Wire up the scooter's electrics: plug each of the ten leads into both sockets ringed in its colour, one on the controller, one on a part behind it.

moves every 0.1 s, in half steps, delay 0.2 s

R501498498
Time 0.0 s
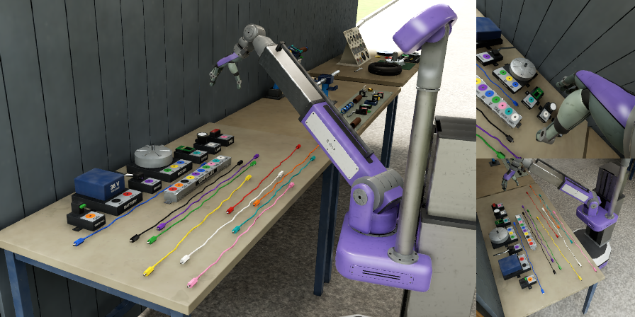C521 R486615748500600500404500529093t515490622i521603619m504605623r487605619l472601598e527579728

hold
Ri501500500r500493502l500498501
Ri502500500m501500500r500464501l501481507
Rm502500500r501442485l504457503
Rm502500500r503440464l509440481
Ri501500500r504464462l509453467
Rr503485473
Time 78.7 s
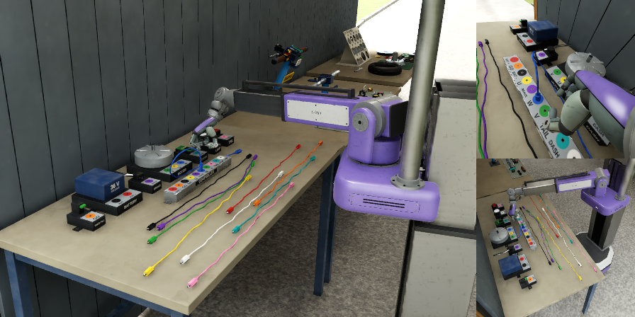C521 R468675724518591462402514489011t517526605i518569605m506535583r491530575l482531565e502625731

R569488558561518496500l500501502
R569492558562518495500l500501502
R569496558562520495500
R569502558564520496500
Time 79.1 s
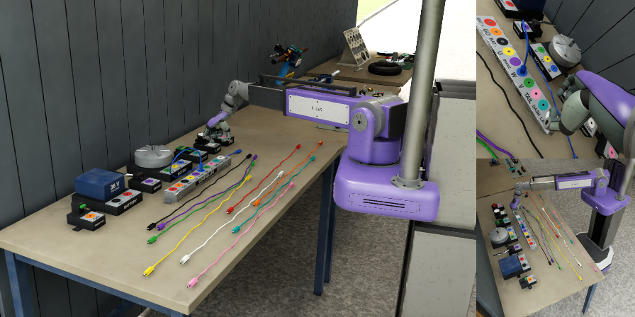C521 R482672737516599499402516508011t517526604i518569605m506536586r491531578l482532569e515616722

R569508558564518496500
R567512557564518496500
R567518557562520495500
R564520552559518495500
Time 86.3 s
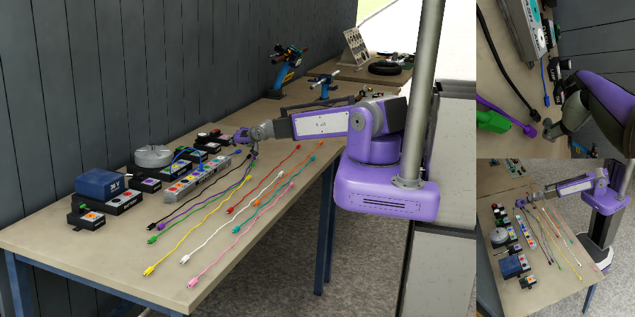C521 R505689766513573567408483535039t515508616i515588617m506536587r491531579l482532570e540645706

R492506504499500494500t501496501
R493506502498500496500
R496502502t500499500
hold
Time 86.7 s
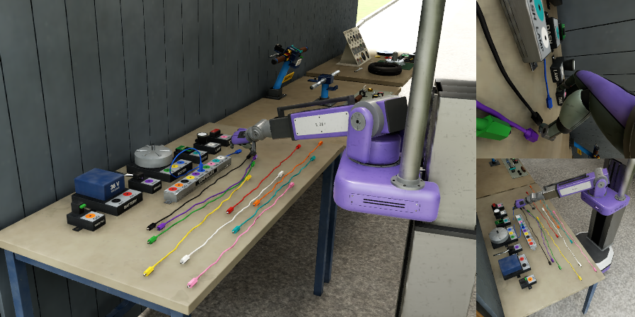C521 R503690767516574566407488536050t515501622i515594621m506536587r491531579l482532570e537646707

hold
R501506498498500499500
R500512497500500497500
R500516497
R501516498
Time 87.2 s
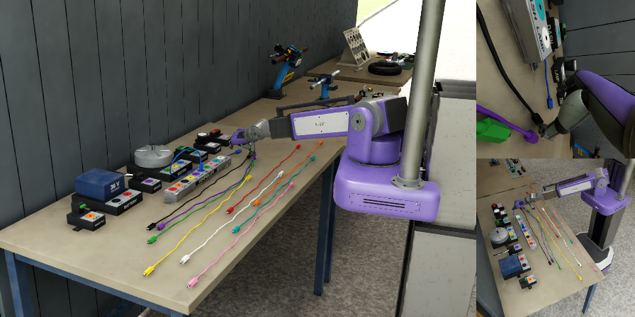C521 R503691767516574565407489536050t515500622i515595621m506536587r491531579l482532570e536646708

R500512500
R496506502
R489502504
R485500506
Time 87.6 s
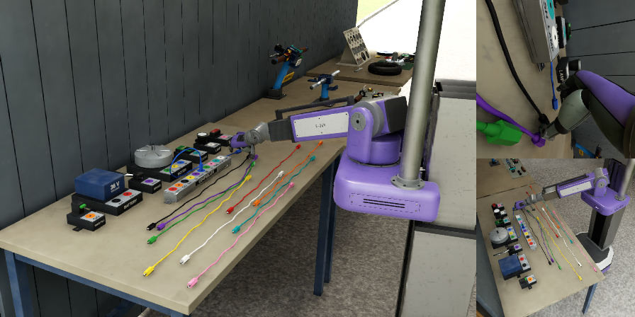C521 R503694767517574565407490536050t515500622i515595621m506536587r491531579l482532570e535649708

R482498507
R480498507
R480498507
R481500508
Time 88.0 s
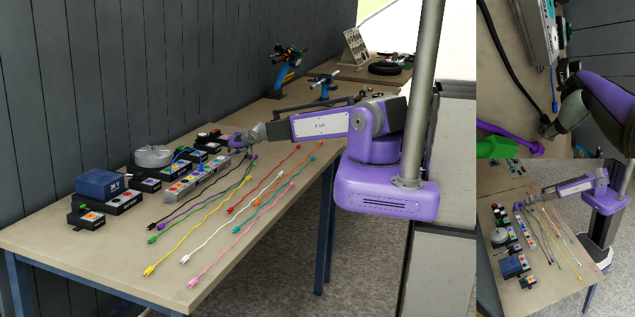C521 R500695768517574565407490536051t515500622i515595621m506536587r491531579l482532570e533649709

R485500506
R489498504
R497492500
R504486498
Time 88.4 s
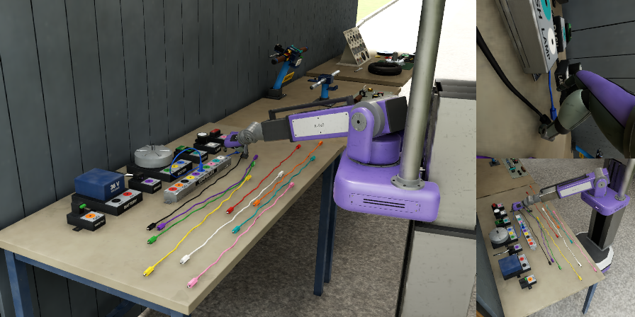C521 R496695770517574565407490536051t515500622i515595621m506536587r491531579l482532570e529649711

R510482497504502498500
R513480500508502496500
R518474499510500493500
R524468498515502491500
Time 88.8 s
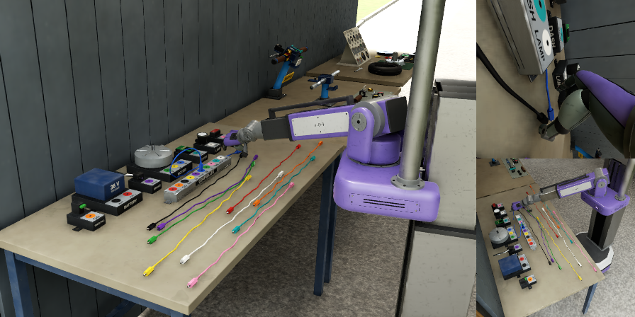C521 R496693770518573566407490536051t515500622i515595621m506536587r491531579l482532570e529648711

R527466498517502491500
R526466500517502491500
R522472501513502493500
R516480499509502495500
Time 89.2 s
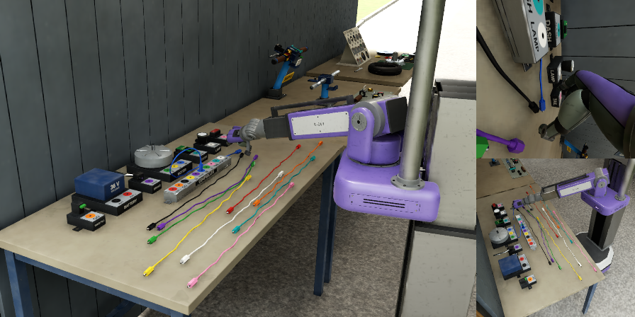C521 R501687770522565572407492536051t515500622i515595621m506536587r491531579l482532570e531645707

R510490500505500496500
hold
hold
hold
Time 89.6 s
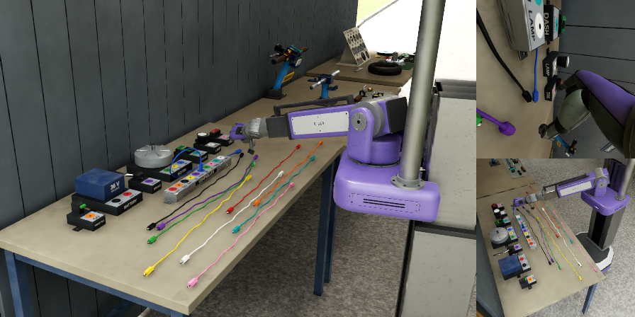C521 R504682770525559577407493536051t515500622i515595621m506536587r491531579l482532570e533644705

R500502500t500503500i500497501
R500506500500498500500t500505499i500494498
R500510500t500509492i500491492
R501512498501496498500t500511486i500490486
R500514500501494498500t501510487i502490486
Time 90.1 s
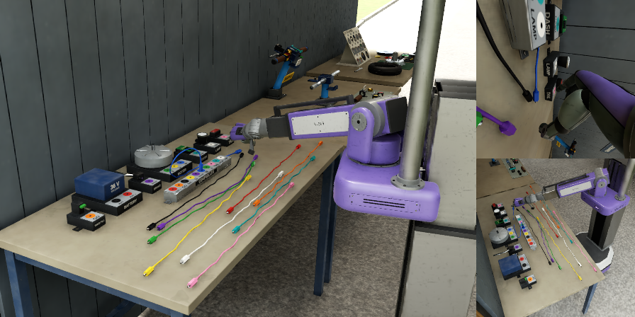C521 R504683770525559577407493536046t515502622i515591622m506536587r491531579l482532570e533644705

R502514501t501509491i502490491
R500512500500496500500t501509494i502490496
R501508498t501510497i501491499
Rt501510498i500495500
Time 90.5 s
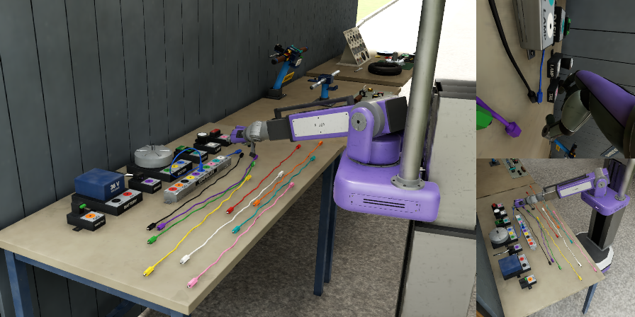C521 R504686771523558578406494533026t516516607i516578606m506536587r491531579l482532570e534647706

R500500500t501504499i501495500
Ri500496500
Rt500501500
Rt500502500i500498500
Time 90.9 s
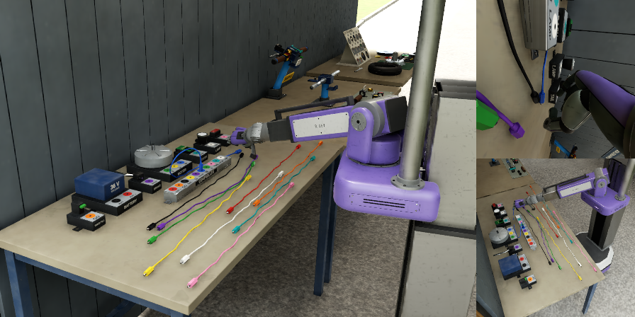C521 R504687771522558578405494532011t517527604i517569605m507536587r491531579l482532570e534648706

R501506498t500501500
R501514498t500502499i501496498m500500499r500500498l501500500
R500522500499498502500t500501500i500500499m499500500r500500499l500500501
R500526500t500502500i500501500
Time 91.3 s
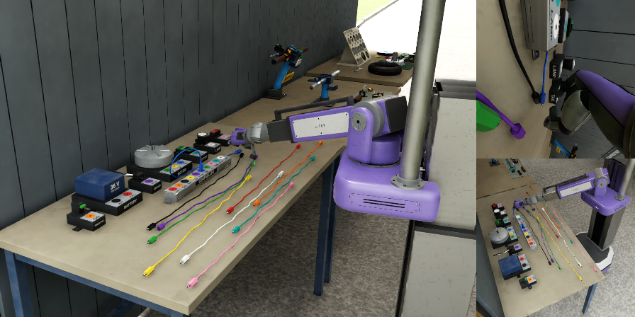C521 R504688771522558578405494532008t518528604i518565605m507536587r491531578l482532570e534648706

R501530498m500500501
R501532498
R501530498
R501526498
